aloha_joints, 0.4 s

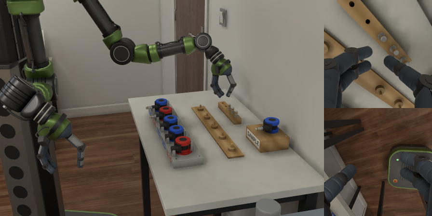R joints 75 -19 131 48 -98 114, 249 -450 973, 14 1 -99, -99 -9 -14, 62, tips 0 -40 146, 12 39 147, -12 39 146. L joints 3 23 79 24 -60 143, 702 215 946, 15 -1 -99, 87 -48 13, 16, tips 0 17 145, 12 -16 147, -12 -17 147. Torso joints 712. Base. Camera 649 -1299 1510, -13 91 -39, 99 13 -3
[0.055, 0.406, 1.373, 0.413, -1.047, 2.494, 0.13, 0.000, 0.017, 0.145, 0.012, -0.016, 0.147, -0.012, -0.017, 0.147, 1.303, -0.323, 2.293, 0.832, -1.707, 1.983, 0.49, 0.000, -0.040, 0.146, 0.012, 0.039, 0.147, -0.012, 0.039, 0.146, 0.712, 0.000, 0.000, 0.000]

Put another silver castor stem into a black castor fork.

[0.083, 0.470, 1.236, 0.466, -0.998, 2.499, 0.13, 0.000, 0.017, 0.146, 0.012, -0.017, 0.147, -0.012, -0.016, 0.147, 1.304, -0.324, 2.293, 0.832, -1.708, 1.982, 0.50, 0.000, -0.040, 0.146, 0.012, 0.040, 0.147, -0.012, 0.039, 0.146, 0.712, 0.000, 0.000, 0.000]
